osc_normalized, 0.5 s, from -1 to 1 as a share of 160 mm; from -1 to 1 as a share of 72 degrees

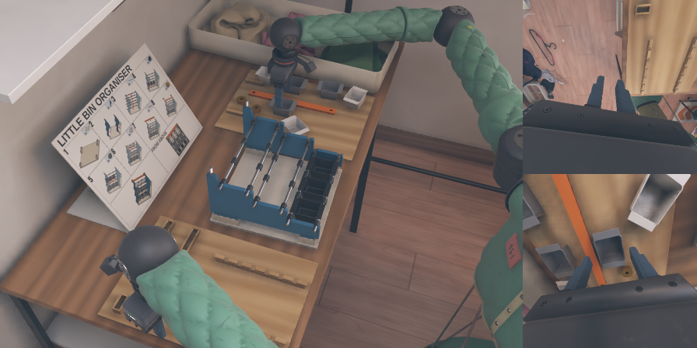R 598 -690 73, 0 0 -100, 37 93 0, 68. L 841 133 226, 0 0 -100, -62 -79 -1, 22. Camera 679 604 1105, -1 -69 -73, -100 2 0

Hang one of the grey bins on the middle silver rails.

[0.002, 0.006, -0.080, 0.002, 0.001, 0.000, -0.23, 0.000, 0.001, 0.000, 0.000, 0.000, 0.000, 0.61]
